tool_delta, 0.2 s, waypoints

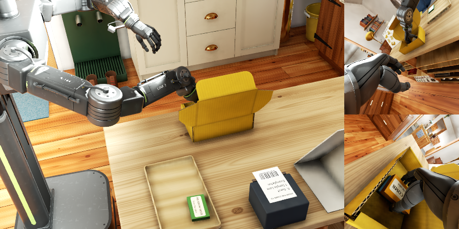R 70 864 1067, 5 98 -19, 97 0 25, 66, tips 13 -1 104, 18 78 106, 3 78 106, -11 79 102, -23 80 90. L -136 741 1360, 27 96 0, -75 21 63, 31, tips 12 -17 104, 18 -60 105, 3 -61 105, -11 -61 102, -23 -62 92. Base. Camera 896, -4 62 79, 100 7 0

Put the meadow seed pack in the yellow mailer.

R498498477499500500494t500505500i500497500m500496500r500496500l500495502 L500500500500500500499t500500500i500500500l500500500 B500500500
